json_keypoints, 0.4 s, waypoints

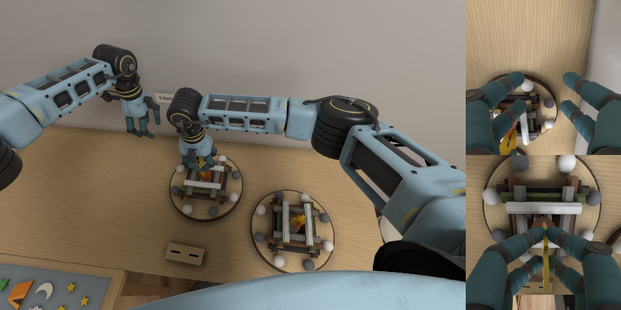R 463 16 919, 0 -2 -100, -29 -96 2, 0, tips 19 -5 131, 19 10 131, -19 8 130, -19 -7 131. L 600 160 956, 0 0 -100, 94 -34 0, 40, tips 19 28 131, 19 -28 131, -19 -28 131, -19 28 131. Base. Camera 124 -13 1462, 54 -11 -84, -19 -98 0
{"right": {"points": [463.1, 18.5, 1038.7, 465.4, 25.5, 918.5, 459.7, 6.3, 919.0], "thumb": [18.8, -4.7, 131.4], "index": [18.6, 9.8, 131.1], "middle": [-18.6, 7.9, 130.4], "ring": [-18.6, -6.8, 130.5]}, "left": {"points": [600.0, 159.9, 1076.1, 627.9, 149.4, 956.0, 571.8, 169.7, 956.1], "thumb": [18.8, 27.9, 131.0], "index": [18.6, -27.9, 131.0], "middle": [-18.6, -27.6, 131.5], "ring": [-18.6, 28.4, 131.3]}, "base": [0.0, 0.0, 0.000]}

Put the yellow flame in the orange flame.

{"right": {"points": [462.6, 18.7, 1032.9, 465.2, 25.8, 912.7, 459.5, 6.7, 913.1], "thumb": [18.8, 7.2, 125.6], "index": [18.6, -9.1, 121.6], "middle": [-18.6, -9.1, 121.4], "ring": [-18.6, 9.0, 122.0]}, "left": {"points": [600.4, 160.0, 1076.0, 627.7, 149.5, 955.9, 571.9, 169.7, 956.2], "thumb": [18.8, 28.0, 130.9], "index": [18.6, -28.0, 131.0], "middle": [-18.6, -27.7, 131.4], "ring": [-18.6, 28.5, 131.2]}, "base": [-0.1, -0.2, 0.000]}
